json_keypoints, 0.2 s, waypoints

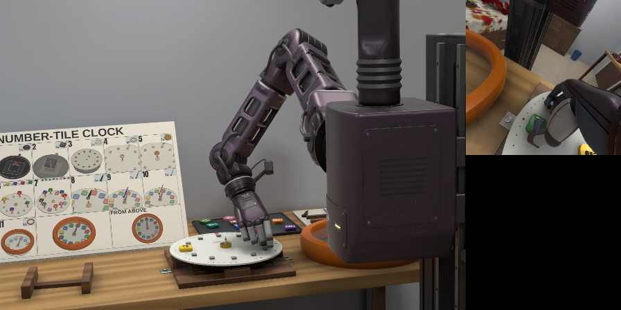R 161 -407 819, -25 -6 -97, -8 100 -4, 18, tips 16 18 88, 14 61 91, 5 36 62, -8 34 55, -18 33 50. Base. Camera 391 1105 1276, -11 -98 -17, -99 12 -4
{"arm": {"points": [190.9, -399.9, 934.6, 162.1, -425.9, 819.5, 159.3, -388.5, 817.9], "thumb": [16.4, 18.3, 88.5], "index": [14.1, 60.7, 91.0], "middle": [5.4, 36.2, 61.8], "ring": [-8.0, 33.7, 54.7], "little": [-17.6, 32.5, 49.8]}, "base": [0.0, 0.0, 0.000]}

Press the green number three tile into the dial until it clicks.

{"arm": {"points": [189.7, -401.0, 927.4, 160.8, -425.7, 812.0, 157.9, -388.0, 810.9], "thumb": [12.0, 17.9, 91.4], "index": [13.7, 60.2, 91.4], "middle": [5.4, 36.4, 61.2], "ring": [-8.0, 33.7, 55.4], "little": [-17.8, 32.9, 49.4]}}
